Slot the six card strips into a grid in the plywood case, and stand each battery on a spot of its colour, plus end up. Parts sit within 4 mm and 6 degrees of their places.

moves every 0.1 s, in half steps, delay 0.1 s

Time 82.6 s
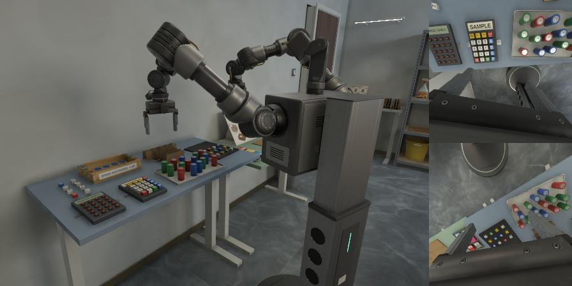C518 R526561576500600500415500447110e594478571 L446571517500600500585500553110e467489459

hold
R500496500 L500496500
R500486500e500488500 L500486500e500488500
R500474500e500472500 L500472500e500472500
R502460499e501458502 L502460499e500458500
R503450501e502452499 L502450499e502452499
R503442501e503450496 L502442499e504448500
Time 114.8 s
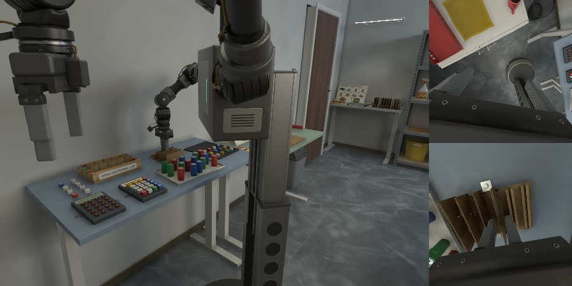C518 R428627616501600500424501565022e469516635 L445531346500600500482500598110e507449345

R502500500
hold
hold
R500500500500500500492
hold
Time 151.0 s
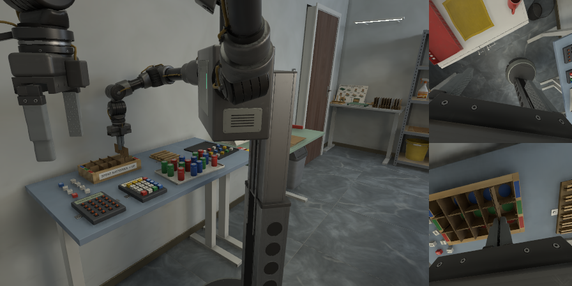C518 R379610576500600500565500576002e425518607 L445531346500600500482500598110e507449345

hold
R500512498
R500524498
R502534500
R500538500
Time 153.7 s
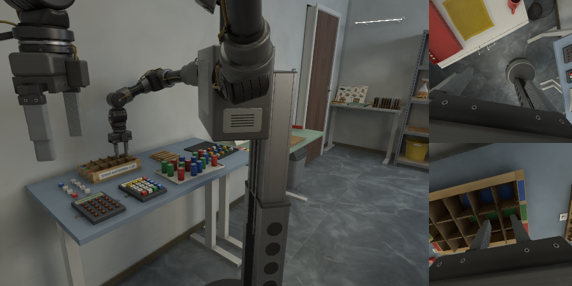C518 R379615576500600500565500576042e425518607 L445531346500600500482500598110e507449345

R516388492e512424516 Le500500500
R528392486e516412516
R542400481e520414514
R562424473e524430514
R579450465e526450516
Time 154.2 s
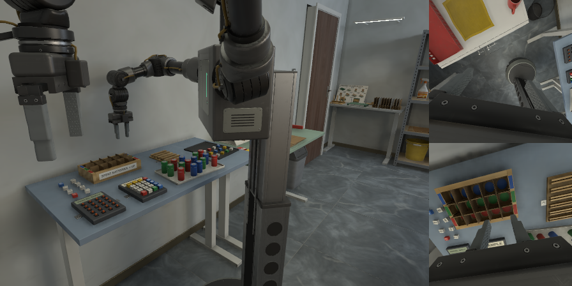C518 R385589573499600500565501576042e429499611 L445531346500600500482500598110e507449345

R591478459e524468516
R591492459e516484510
R577500465
R554502473
R530502484
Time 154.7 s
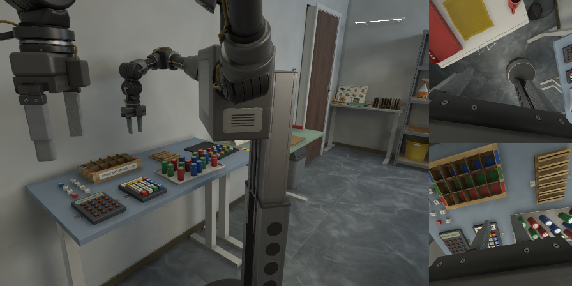C518 R405585564499600500565501576042e433495614 L445531346500600500482500598110e507449345

R512502494
hold
hold
B500500498
B500500493
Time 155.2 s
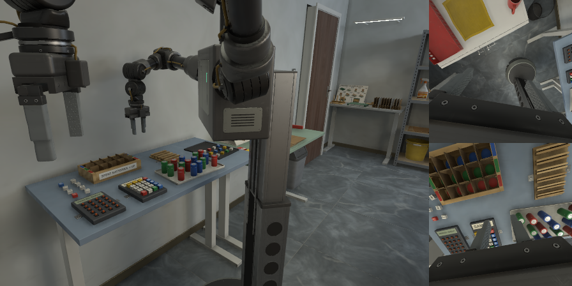C518 R408585563500600500565500576042e433495614 L445531346500600500482500598110e507449345

B500500485
B499500476
L498498504 B499500467
R502500504 B499500459
B499500452
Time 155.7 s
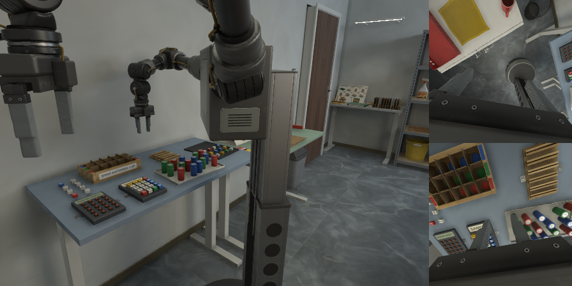C518 R415585572500600500571500571042e447495622 L434531353500600500490500599110e494449348

L498500502 B499500447
B499500441
B499500434
R500500502 B498500430
R503500503500502500500 B498500425
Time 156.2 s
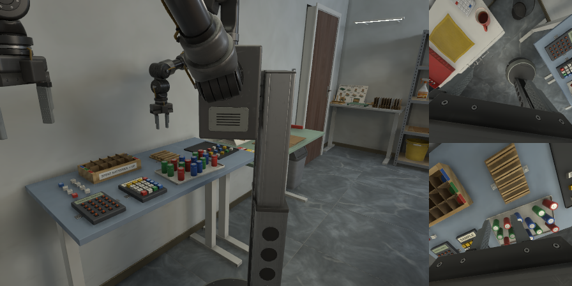C518 R437585594500600500584500554042e481495637 L409531376500600500511500599110e464449358

B498500421
B499500419
L501500502 B498500416
B498500415
L500500500 B498500414
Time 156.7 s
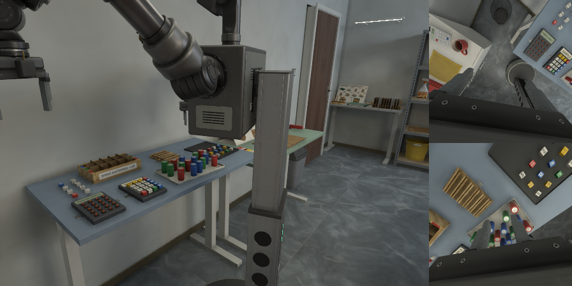C518 R475585615500600500597500526042e530496643 L383531415500600500540500592110e431449382

B498500414
B498500417
B498500418
B498500421
B498500424
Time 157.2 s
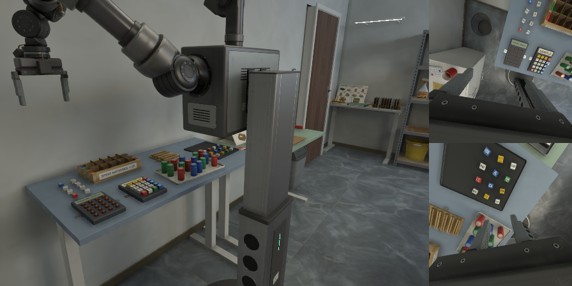C518 R518585624500600500600500495042e579496634 L370531462500600500566500575110e405449416

B499500430
B499500434
R498500499 L499500497 B499500440
B499500447
B499500454
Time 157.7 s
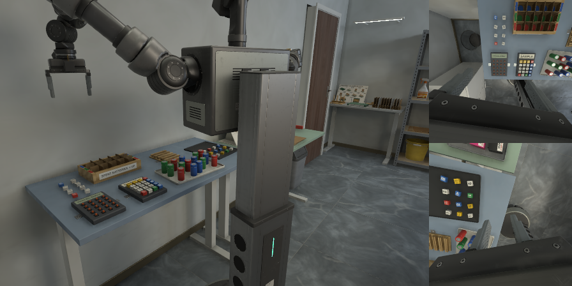C518 R553585622500600500596500471042e613496617 L370531500500600500582500557110e393449445

L499500497 B499500461
R498498499 B499500468
L499500497 B499500476
R497500501 B499500485
R496500501500498500500 L499500497 B500500493
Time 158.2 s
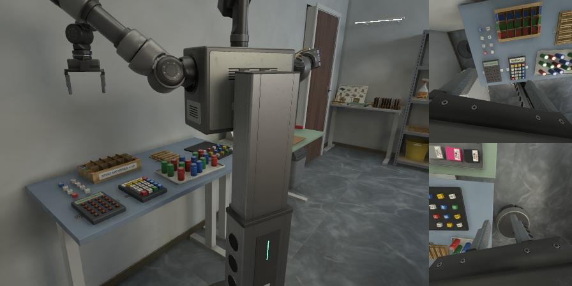C518 R570585617499600500592500460042e627496607 L374531518500600500589500546110e391449459

hold
hold
R500500500
L501500498
hold
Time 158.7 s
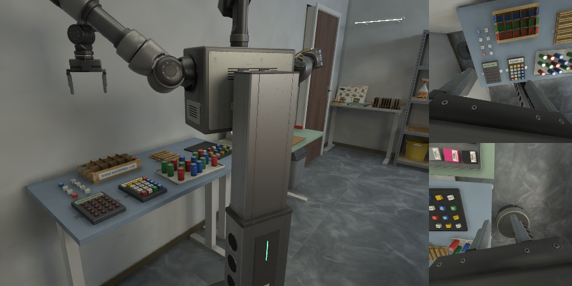C518 R571585617500600500592500460042e627496607 L374531519500600500589500546110e390449460

hold
hold
hold
hold
L497500497500498500500
L495502490502496501500
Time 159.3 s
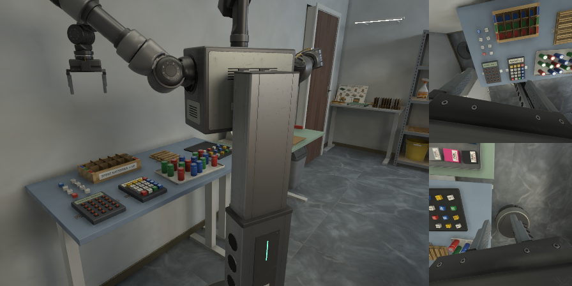C518 R571585617500600500592500460042e627496607 L374531519500600500589500546110e390449459

L489504482503492499500
L484506472504488499500e496510467
L476510463505484497500e496514459
L474516456507482498500e493520450
L474522450508480496500e491528443
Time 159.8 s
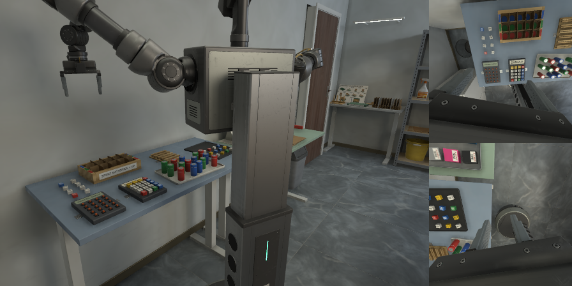C518 R571585617499600500592500460042e627496607 L369534512501600504583497555110e389452451

L477528447508478496500e490536438
L478538443506476494500e489544436
L482548444507474492500e485554434
L489558448508474488500e485562434
L497570455509476486500e485572436
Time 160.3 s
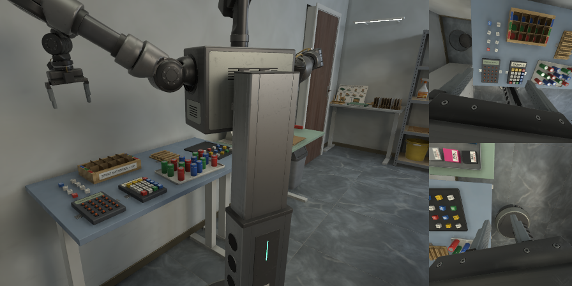C518 R571585617499600500592500460042e627495607 L365543498506599511570488571110e386464434

L508578463509478484500e483584442
L516586476507480483500e480592452
L528592490508484482500e478600464
L538594506507488479500e476600482
L550594522505492478500e474602496
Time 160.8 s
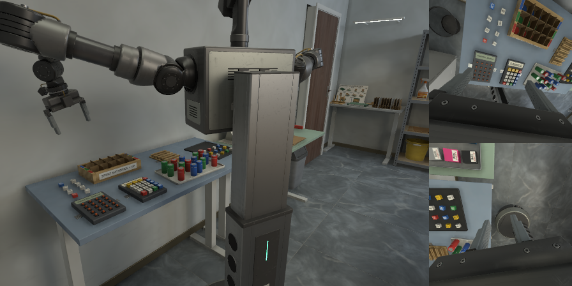C518 R571585617499600500592500460042e627496607 L370565494519596521555472579110e382487424

L558592535504496480500e473608512
L568588549504500482500e473606527
L573578561503506484500e471594545
L579568567500510485500e473586559
L581558574499514489500e473576573
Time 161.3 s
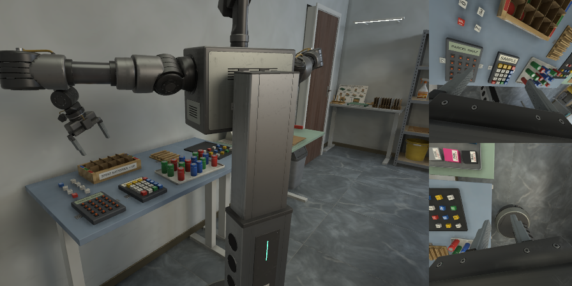C518 R571585617499600500592500460042e627495607 L386585506533592523551462577110e375511431

L581550576498518493500e475560584
L575536574499520497500e476540595
L571528569497522501500e480528603
L562518562496524507500e485514600
L554512555496524511500e488498603
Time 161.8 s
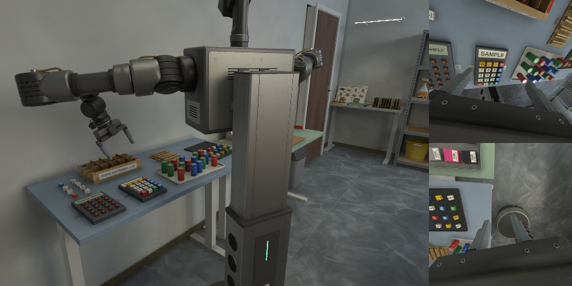C518 R571585617500600500592500460042e627495607 L404594524538591515563463568110e369521454

L543508549495522515500e493486603
L532502544496522518500e497472596
L522498536496520520500e501466590
L509494530495518522500e505460583
Re498496499 L502490526497516522500e507454576
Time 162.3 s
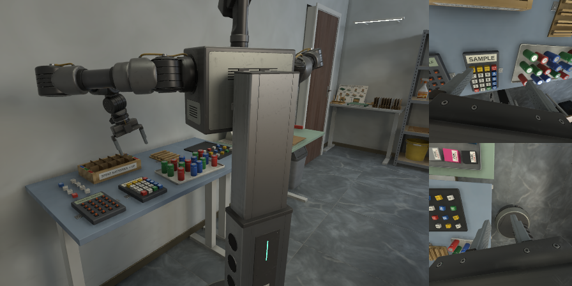C518 R571585617500600500592500460042e627496607 L411595534525597505579477557110e368515478

L495488522497516522500e509450566
L491488516497512522500e512454556
L487484515498510520500e512454548
L486486510498508518500e513458540
L484486510499508516500e513464533
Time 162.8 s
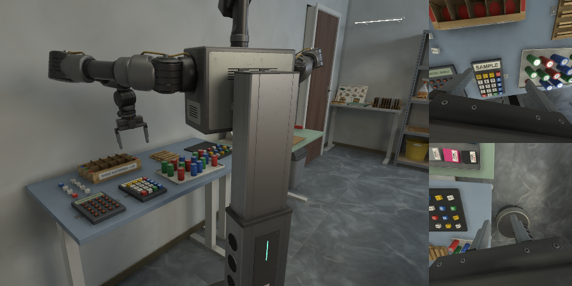C518 R571585617499600500592500460042e627495607 L408592539508600501587493549110e370503491

L486490506498506514500e512472529
L490492505499504510500e509480519
L492494504500502506500e505486510
hold
hold
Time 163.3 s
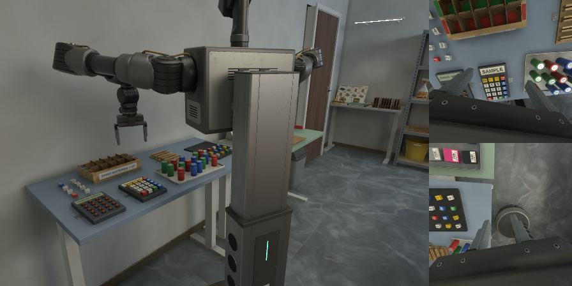C518 R571585617499600500592500460042e627495607 L406590540500600500589500546110e372499495

hold
L518514510500504500460
L537530522500508500460
L558548535500520500460
L572560546500530500460
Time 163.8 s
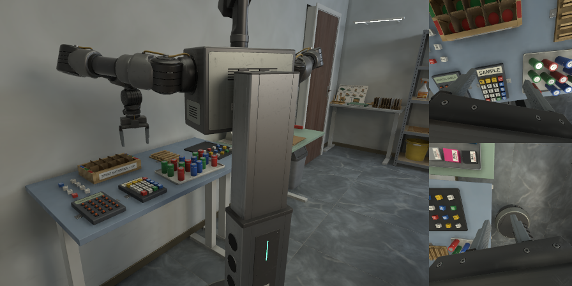C518 R571585617500600500592500460042e627495607 L412595543500600500592500540085e374502503

L582568551500536500460
L586570552500538500472e556548602
Re500498500 L582566551500538500500e561546593
L575562547502536501500e561542580
L561552538503524499500
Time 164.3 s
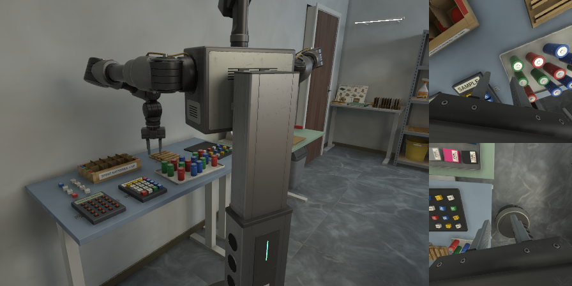C518 R571585617500600500592500460042e627495607 L431612556500600499599500510042e388513527

L544538527501514498500
L525520514
hold
hold
hold
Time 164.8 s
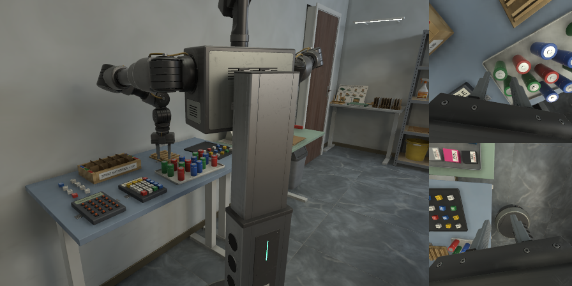C518 R571585617499600500592500460042e627495607 L438617560500600500600500504042e393518532

hold
L498512499
L498526499501500503500
L498532499
L499528502
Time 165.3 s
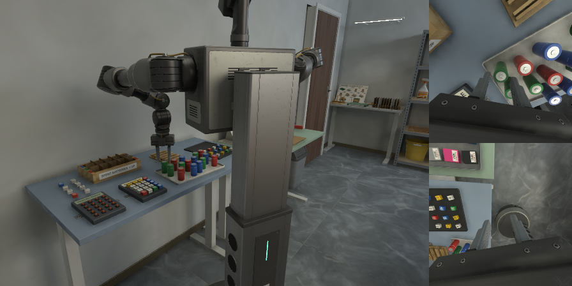C518 R571585617499600500592500460042e627495607 L437621560499600500600501504042e393521532

L502516501
hold
L500500500
hold
hold
L500500500500500500478
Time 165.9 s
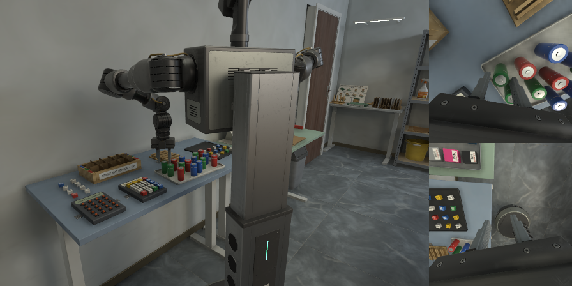C518 R571585617499600500592500460042e627495607 L437623560499600500600501504042e394522532

hold
hold
hold
L500488500
L500466500501500498500
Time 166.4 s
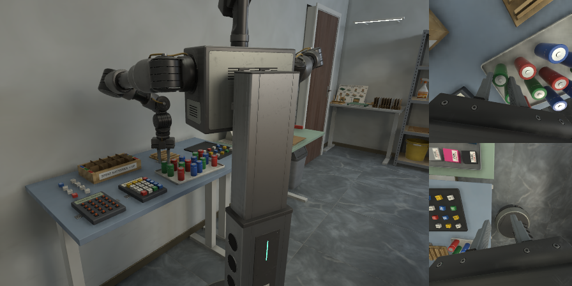C518 R571585617499600500592500460042e627495607 L437622560499600500600501504032e394522532

L498438499
L499412497e489436494
Re504506499 L482402496e484422484
L462408494
L435430488
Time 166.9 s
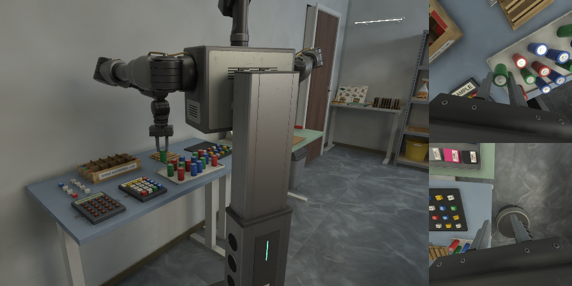C518 R571585617499600500592500460042e627496607 L434603560500600501600500504032e389507528

L410450486498498499500
L392472483
L386486483500498500500e455484425
L386496481e457490423
L388498481e467494433
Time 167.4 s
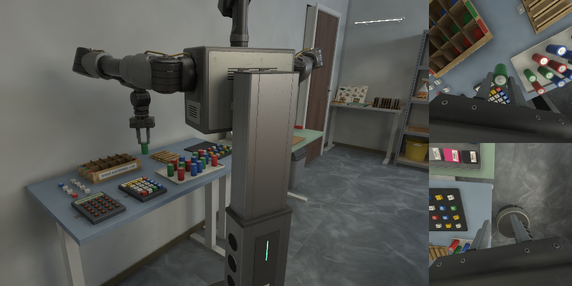C518 R571585617500600500592500460042e627495607 L409596555501600500600499505032e378501510

L388500481499498502500
L388498483
L386500483500498500500
L386500481500498500500
L386500481
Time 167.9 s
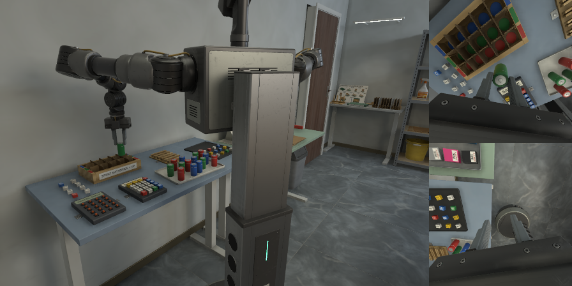C518 R571585617499600500592500460042e627495607 L382596550501600500600499506032e372502496

L388500481501498503500e492496472
L390504484
L395512486499498502500
L414522487
L442530490
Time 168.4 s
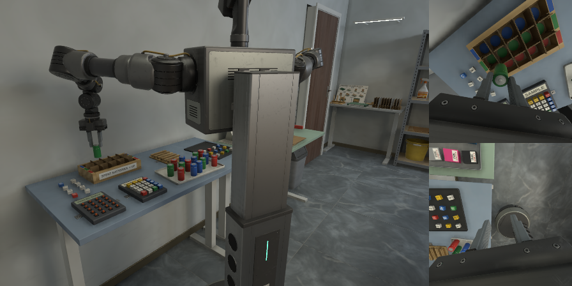C518 R571585617499600500592500460042e627495607 L356599546500600500600500508032e371503493

L468526494
hold
hold
hold
hold
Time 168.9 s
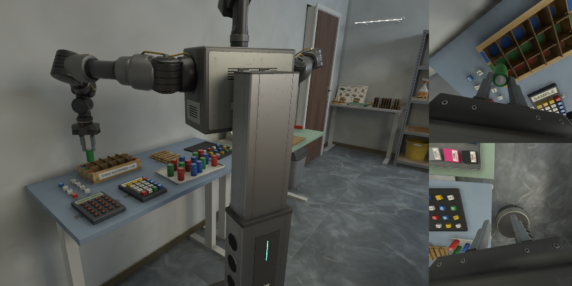C518 R571585617499600500592500460042e627495607 L352602545500600500600500508032e371506494

L502522501
L502546501
L502568501
L500574500502500501500
L500566500e504538514
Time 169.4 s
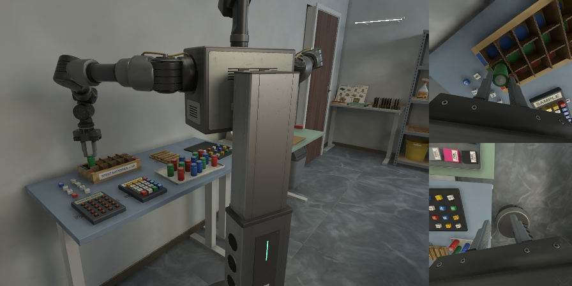C518 R571585617500600500592500460042e627495607 L352613545500600500600500508032e372513496

L500546500e504522514
L502524501
hold
hold
hold
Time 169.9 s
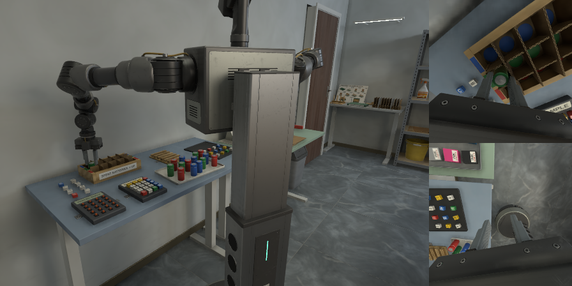C518 R571585617499600500592500460042e627496607 L352620546499600500600501508032e372516498

hold
L499502497501500498510
hold
hold
L500502500
hold
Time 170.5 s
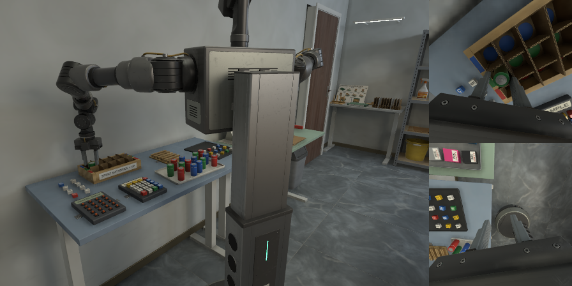C518 R571585617499600500592500460042e627496607 L352620545500600501600500508042e372516497

hold
L500486500
L500464500
L514444502
L536436507
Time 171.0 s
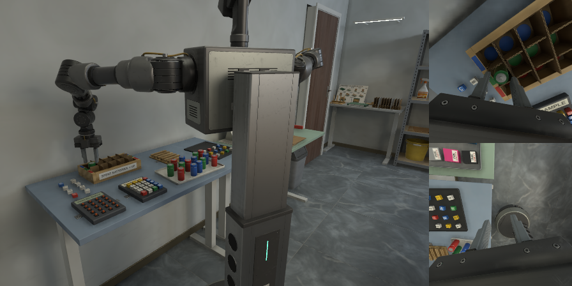C518 R571585617500600500592500460042e627495607 L353614546500600501600500508042e372512496

L565444512498500499500
L592460521
L612478525e505486516
L617490527e510490528
L618498525e513494538
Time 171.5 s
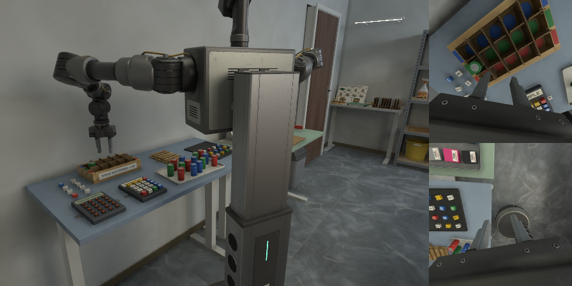C518 R571585617500600500592500460042e627496607 L374606551500600500600500508042e372507497

L620500525
L618502525
L616502524
L618500525
Re498500499 L618500525e538502571
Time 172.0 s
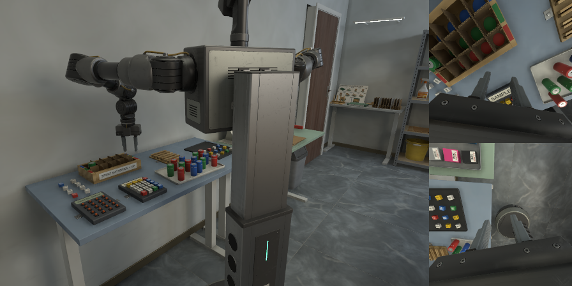C518 R571585617500600500592500460042e627495607 L403606557500600500600500508042e377508510

L618500525
L618498525
L618500525
L618506525
L610518522e571518579
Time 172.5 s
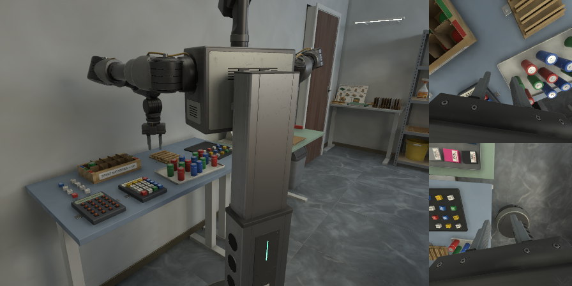C518 R571585617500600500592500460042e627495607 L432606564500600500600500508042e390511529

L600534521
L576546518
L546552508
L516540503
L502520501
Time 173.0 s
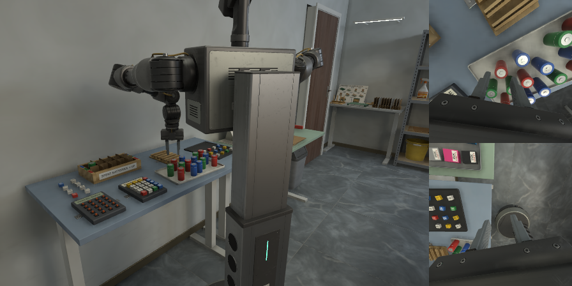C518 R571585617499600500592500460042e627495607 L448616568500600500600500508042e402519540

hold
hold
hold
hold
L498500499
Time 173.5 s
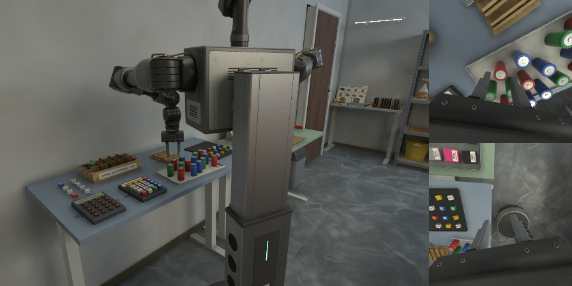C518 R571585617499600500592500460042e627495607 L448617568500600500600500508042e402519540

hold
hold
hold
hold
L501512498
L501526498
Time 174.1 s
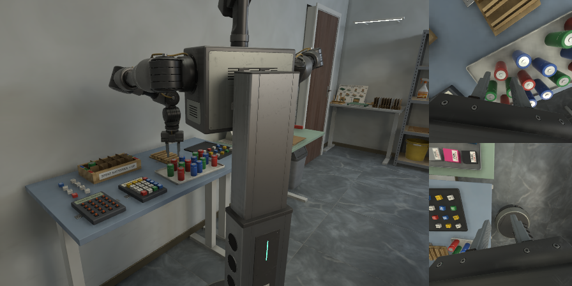C518 R571585617499600500592500460042e627495607 L448617568500600500600500508042e402520540

L501532498
L500530500
L500518500
hold
hold
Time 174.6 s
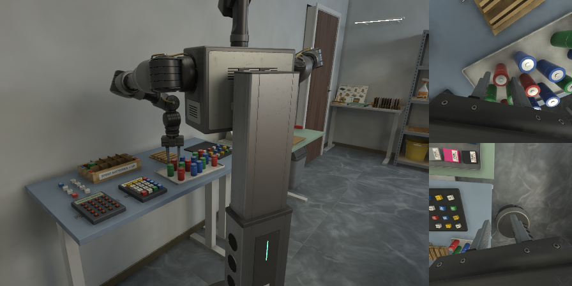C518 R571585617499600500592500460042e627495607 L448623568500600500600500508042e403524540

hold
hold
hold
L502500501
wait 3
L499500497500500500478
hold
